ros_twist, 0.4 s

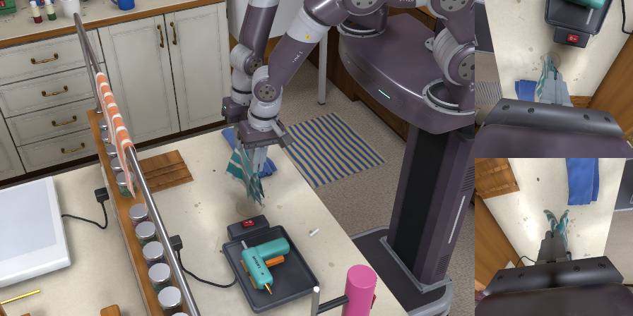R 473 -54 959, 14 7 -99, -99 -1 -14, 4. L 471 42 957, 13 -1 -99, 99 2 13, 4. Base. Camera 823 925 1780, -25 -72 -64, -93 36 -4

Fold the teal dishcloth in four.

right_twist: {linear: {x: 0.076, y: -0.045, z: 0.007}, angular: {x: 0.00, y: -0.12, z: 0.00}}
right_gripper: {position: 0.006}
left_twist: {linear: {x: 0.077, y: -0.044, z: 0.006}, angular: {x: 0.00, y: -0.14, z: 0.00}}
left_gripper: {position: 0.000}
cmd_vel: {linear: {x: 0.000, y: 0.000}, angular: {z: 0.000}}
